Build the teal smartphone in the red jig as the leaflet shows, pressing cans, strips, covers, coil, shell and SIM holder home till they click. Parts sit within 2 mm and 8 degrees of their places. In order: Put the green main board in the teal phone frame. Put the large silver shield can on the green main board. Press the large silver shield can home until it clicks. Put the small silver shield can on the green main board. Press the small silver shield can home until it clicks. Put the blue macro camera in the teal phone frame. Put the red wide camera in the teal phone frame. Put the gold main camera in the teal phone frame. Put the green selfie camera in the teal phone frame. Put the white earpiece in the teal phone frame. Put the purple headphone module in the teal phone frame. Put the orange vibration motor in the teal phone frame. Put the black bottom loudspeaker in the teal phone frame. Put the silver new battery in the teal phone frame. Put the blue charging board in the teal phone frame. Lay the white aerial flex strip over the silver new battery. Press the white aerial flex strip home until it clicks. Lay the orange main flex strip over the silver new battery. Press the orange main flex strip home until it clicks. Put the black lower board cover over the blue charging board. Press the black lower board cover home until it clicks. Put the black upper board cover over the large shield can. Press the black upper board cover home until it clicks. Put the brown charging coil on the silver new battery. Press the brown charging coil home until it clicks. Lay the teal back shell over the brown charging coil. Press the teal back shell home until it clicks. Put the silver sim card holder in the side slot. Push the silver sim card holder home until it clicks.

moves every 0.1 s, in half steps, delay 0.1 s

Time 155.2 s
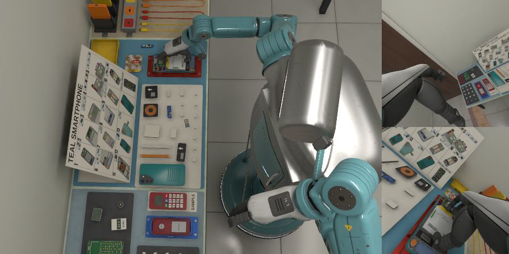C572 R479859436499600493400500504042t515508617i515585617m506545563e575814442 L533705274500600500597500523096t515512623i521394624m504394625e578702227

R500500500
hold
R497506500500500497500
R497514500499500496500
R497512500
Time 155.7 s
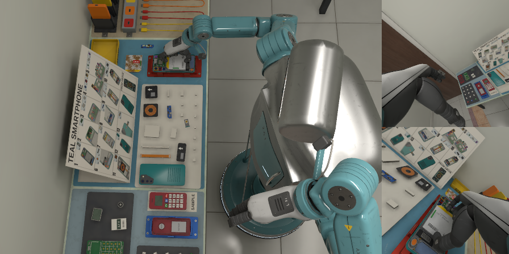C572 R479860436501600493400501503042t515508617i515585617m506545563e574814442 L533705274500600500597500523096t515512623i521394624m504394625e578702227

R499506499499498499500
hold
R500500500500500500500
hold
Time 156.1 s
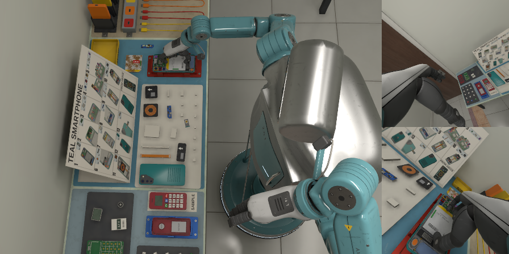C572 R479861436502600492400502503042t515508617i515585617m506545563e574814442 L533705274500600500597500523096t515512623i521394624m504394625e578702227

hold
Rt500506499i501494499
Rt501500500i499500500
Rt500499502i500501502
Rt500498503i500502503
Rm500499502
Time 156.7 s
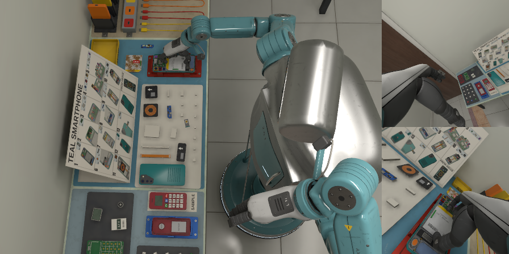C572 R479861436502600492400502503043t515507618i515586618m506545563e574814442 L533705274500600500597500523096t515512623i521394624m504394625e578702227

Rm500499504
R500500500i500502501
R500496500
R500490500
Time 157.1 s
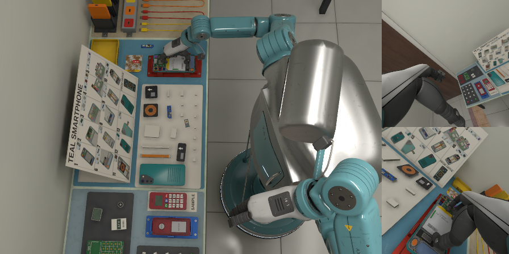C572 R479860436502600492400502503043t515507620i515586620m506544566e574814442 L533705274500600500597500523096t515512623i521394624m504394625e578702227

R500482500m500500501
R500482500m500500504
R500486500m500500505
R500492500i501499500m500500505
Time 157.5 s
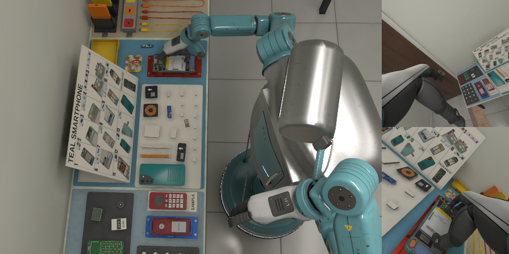C572 R479857436502600492400502503044t516507620i515587620m506544570e574813443 L533705274500600500597500523096t515512623i521394624m504394625e578702227

Rm500500504
hold
hold
R499490493t500505493i500494491
R499482484t501511487i501489488
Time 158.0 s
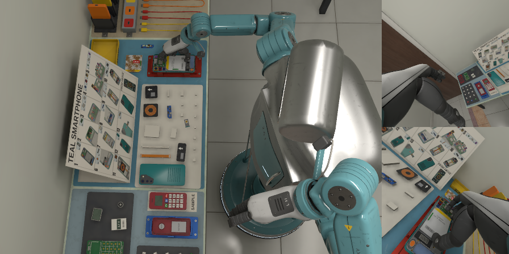C572 R479856436502600492400502503043t516507619i516586620m506544574e573813444 L533705274500600500597500523096t515512623i521394624m504394625e578702227

R494480467499498501500t501511488i501489490
R493486447t501510493i501490495
R489494426497498500500t501508498i501491499
R489502413497498500500t501510500i501489500
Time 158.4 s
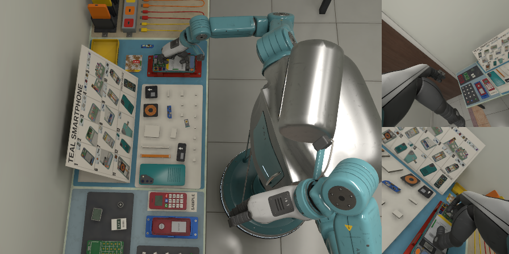C572 R477853427501600492400502502022t517521607i517571608m506544574e571816442 L533705274500600500597500523096t515512623i521394624m504394625e578702227

R487508409i501495500
R487512409497496503500t500506500i500496500
R489518413t500501500i500499500
R491522422497498500500t500496499i501496499m500500499
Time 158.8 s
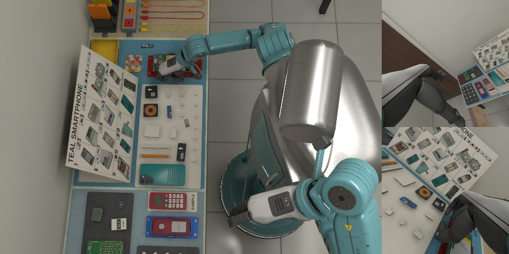C572 R474855407501599490400501500009t517530607i518564608m506544574e565822435 L533705274500600500597500523096t515512623i521394624m504394625e578702227

R492524434497498500500t500498500i500499500m500500501
R493526447t500501500m500500501
R495526462499498501500t500503499i500498499m500500499
R497524473t500502500i500499500m499500500
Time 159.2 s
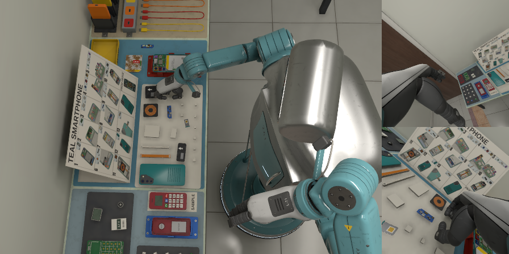C572 R472860394501599489400500498009t517529607i518562608m506544574e562827427 L533705274500600500597500523096t515512623i521394624m504394625e578702227

R498518486t500501499i500499499m499500500
R499512496t501504499i501497499m500500499
R500506500t500502500i500501500m500500501
hold
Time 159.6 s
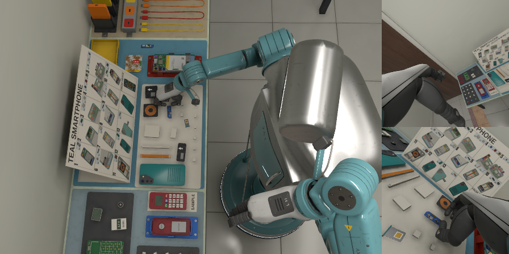C572 R472863391500599488400500498005t518532606i519560607m506543573e562828426 L533705274500600500597500523096t515512623i521394624m504394625e578702227

Rm500500501
hold
R500502500
R500510500497500500500
R499518499
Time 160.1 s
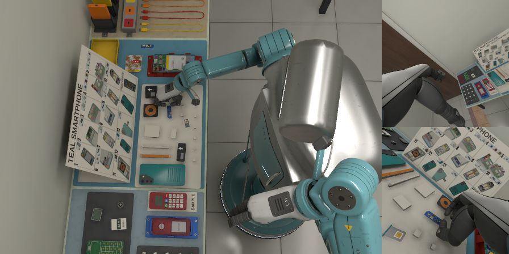C572 R472864391500599488400500498006t517532606i518562607m506543574e563828426 L533705274500600500597500523096t515512623i521394624m504394625e578702227

R499522499
R500522497
R500516497
R500508500
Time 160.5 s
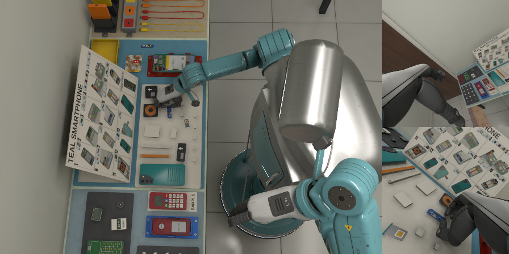C572 R472868391500599487400500498006t517532606i518562607m506543574e563828425 L533705274500600500597500523096t515512623i521394624m504394625e578702227

hold
hold
hold
Rt500505500i500496500
hold
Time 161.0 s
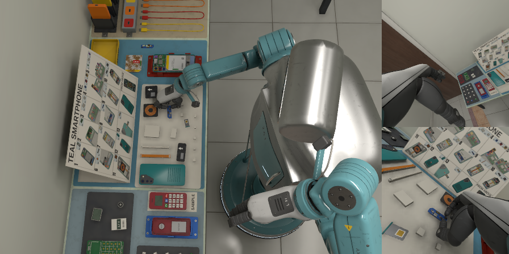C572 R472869391500599487400500498006t517532606i518562607m506543574e563828425 L533705274500600500597500523096t515512623i521394624m504394625e578702227

Ri500495500
Rt500500499i500498499
R500502500t501502497i501496497m500500497
hold
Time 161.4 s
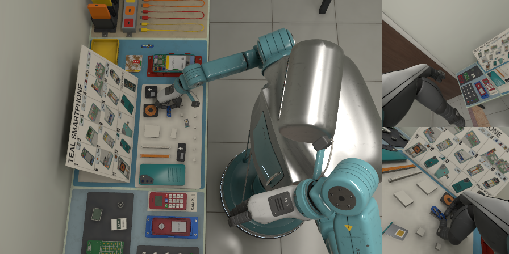C572 R472869391500599487400500498003t517534607i518560608m506543574e563828425 L533705274500600500597500523096t515512623i521394624m504394625e578702227

R500498500t501504498m500500497
R500496500i500497499m500500497
R500490500m500500497
R500480500m500500497
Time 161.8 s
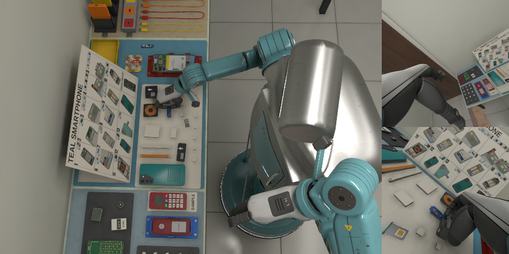C572 R472868391501599487400500498003t518533606i518560608m506543570e563828425 L533705274500600500597500523096t515512623i521394624m504394625e578702227

R500476500
R500482500i501496498m500500497
R500490500
hold
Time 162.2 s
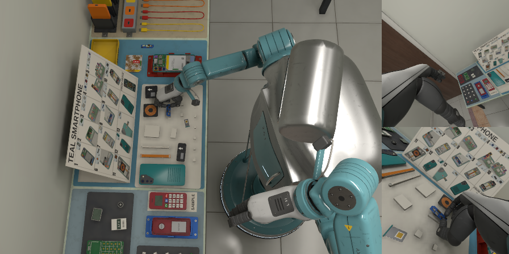C572 R472864391500599487400500498003t518533606i518560608m506543566e563828426 L533705274500600500597500523096t515512623i521394624m504394625e578702227

Rt500504498m500501499
hold
hold
R501490504
R505480514503502500500
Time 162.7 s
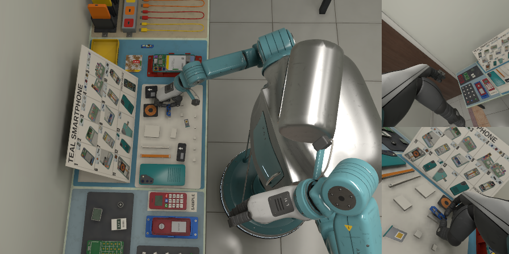C572 R472864391500599487400500498004t518533606i518560608m506544565e562828426 L533705274500600500597500523096t515512623i521394624m504394625e578702227

R513476529
R522478545504500499500
R529480565506500500500
R536482578508502500500
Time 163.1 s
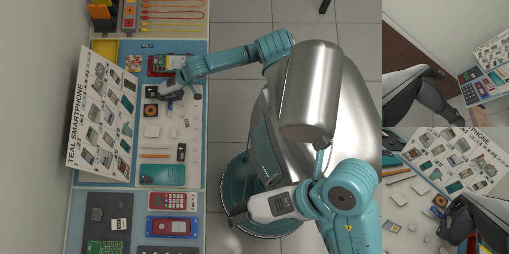C572 R475859398500599490400500499004t518533606i518560608m506544565e567823432 L533705274500600500597500523096t515512623i521394624m504394625e578702227

R537486582508502500500
R538492584507502499500
R537496585507502499500
R536500584507502502500
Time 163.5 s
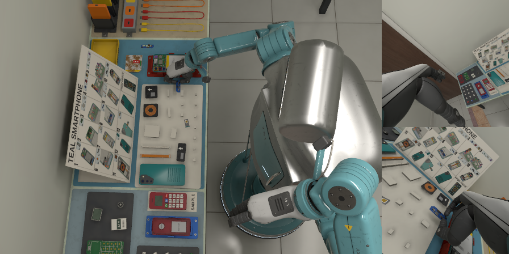C572 R484856417500600495400500500004t518533606i518560608m506544565e579815440 L533705274500600500597500523096t515512623i521394624m504394625e578702227

R534504580507502502500
R533508572507502499500
R528512564506502500500
R523514555506502500500
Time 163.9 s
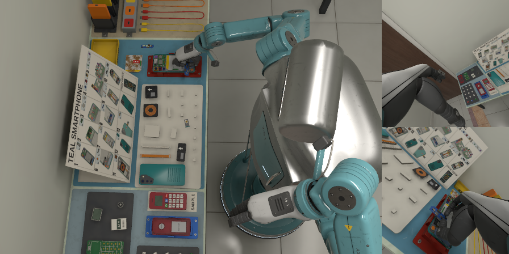C572 R491857433500600500400500502004t518533606i518560608m506544565e588807443 L533705274500600500597500523096t515512623i521394624m504394625e578702227

R518518540
R513518526503500500500
R508516515503500500500
R503512506
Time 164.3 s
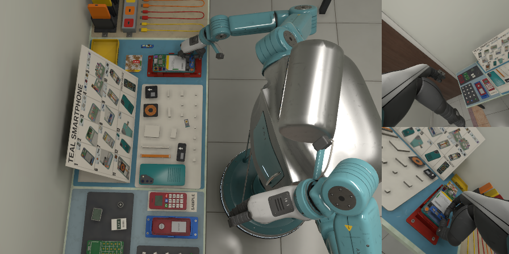C572 R495861441499600503400499502004t518533606i518560608m506544565e591805443 L533705274500600500597500523096t515512623i521394624m504394625e578702227

hold
hold
R500500500t499503499
hold
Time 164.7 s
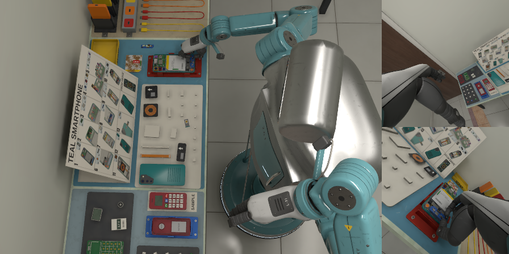C572 R495862442500600503400499502004t518533606i518560608m506544565e591805443 L533705274500600500597500523096t515512623i521394624m504394625e578702227

hold
R500506500
R501510501497502500500
R500508503
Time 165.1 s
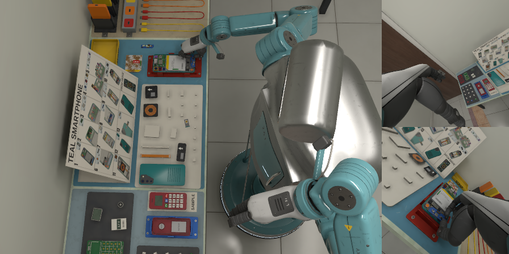C572 R495863442499600503400499502004t517533607i518560608m506544565e591805443 L533705274500600500597500523096t515512623i521394624m504394625e578702227

R499504501
hold
hold
hold
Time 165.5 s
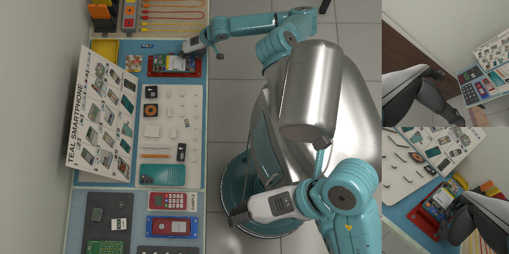C572 R495864442500600502400499503004t517533607i518560608m506544565e590806443 L533705274500600500597500523096t515512623i521394624m504394625e578702227

R500500500500504497500
R500500500502510496500
R499500499502512496500
R499500499502510496500
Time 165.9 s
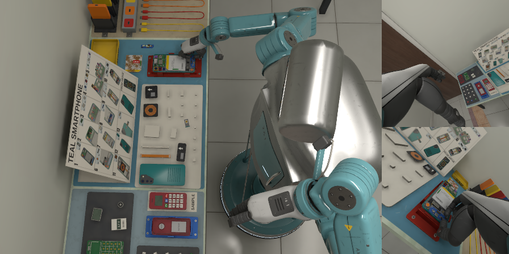C572 R495864442502600503400501508004t517533607i518560608m506544565e590808441 L533705274500600500597500523096t515512623i521394624m504394625e578702227

R500500500500508497500
R500500500
hold
hold
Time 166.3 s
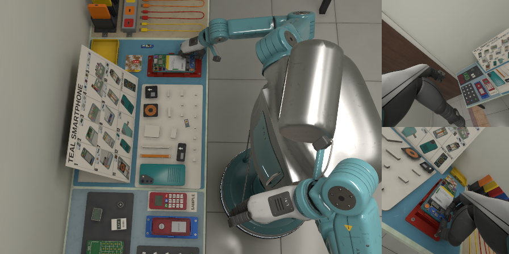C572 R495864442503600503401503512004t517533607i518560608m506544565e589809441 L533705274500600500597500523096t515512623i521394624m504394625e578702227

Rt500502499i500498499
Rt500501500i500499500
Rt500499500i500501500
Rt500498500i500502500
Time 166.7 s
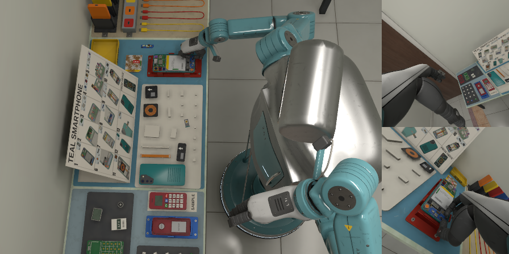C572 R495864442503600503401503512004t517533607i518560608m506544565e589809441 L533705274500600500597500523096t515512623i521394624m504394625e578702227

Rt500498500i500503500
Rm500499504
R500498500m500500506
R500494500m500500506
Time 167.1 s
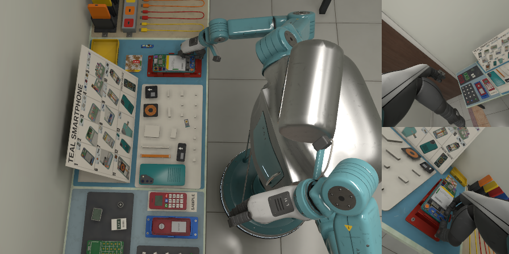C572 R495863442503600503401503512007t517531607i518563608m506544568e589809441 L533705274500600500597500523096t515512623i521394624m504394625e578702227

R500488500t501500500m500500505
R500482500
R500482500m500500502
R500486500
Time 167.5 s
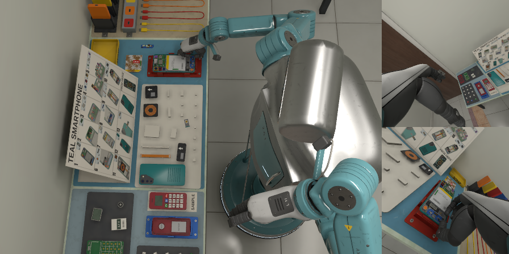C572 R495860442503600503401503512007t518531607i518563608m506543573e589808441 L533705274500600500597500523096t515512623i521394624m504394625e578702227

R500492500m500500501
R500496500
hold
hold
